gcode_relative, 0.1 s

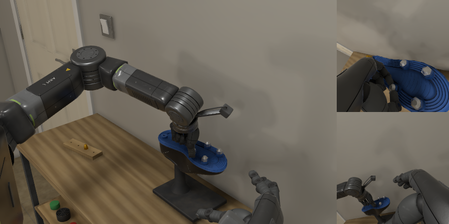R 463 -101 356, -21 95 -22, 93 27 25, 96, tips 15 -12 123, 21 106 124, 4 106 125, -13 107 122, -28 104 102. L 511 295 204, 0 0 -100, -26 -96 0, 4, tips 18 -33 106, 18 -60 106, 7 -43 70, -10 -40 63, -21 -39 57. Base. Camera 246 -622 785, 20 88 -43, 97 -24 -6

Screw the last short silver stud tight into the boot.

T1 G91 G1 X-0.2 Y0.3 Z0.1
T2 G91 G1 X0.1 Y0.5 Z0.1 A0.0 B0.1 C-11.9 S0.0
T2 M100 (little) -0.2 -0.1 -1.1
